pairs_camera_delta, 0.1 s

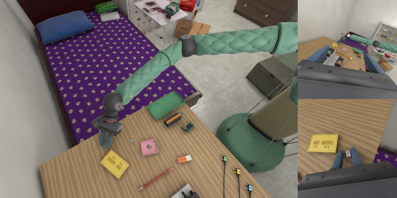R -206 209 684, -26 93 26, -93 -32 21, 25. L 333 396 239, -71 -55 44, 69 -65 31, 110. Camera 706, -1 -53 -85

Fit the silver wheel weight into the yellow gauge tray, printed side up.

R: position x=+0 y=+0 z=-1 grip=-17 | L: position x=+0 y=+0 z=+0 rotation rx=+0.0 ry=-0.1 rz=+0.0
